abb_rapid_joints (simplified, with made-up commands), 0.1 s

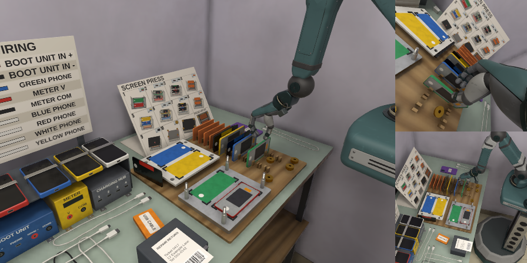R joints -3 35 140 -31 -6, 460 29 120, -1 -6 -100, 99 12 -2, 23, tips 15 28 124, 24 66 125, 6 66 125. Torso joints 742. Base. Camera -39 735 563, 69 -56 -46, -63 -78 1
MoveAbsJ [-2.6,35.2,140.1,-31.2,-5.6], v10, fine, tool0;
g_MoveTo 23.2;
Set_thumb [14.9,27.5,124.1];
Set_index [24.0,65.8,125.3];
Set_middle [6.0,65.6,125.3];
Set_torso [742.4];
Set_base [0.0,0.0,0.0];

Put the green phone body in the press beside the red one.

MoveAbsJ [-2.1,35.7,140.5,-33.2,-7.9], v80, fine, tool0;
g_MoveTo 22.8;
Set_thumb [14.8,27.4,124.1];
Set_index [24.2,65.5,125.8];
Set_middle [5.9,65.4,125.9];
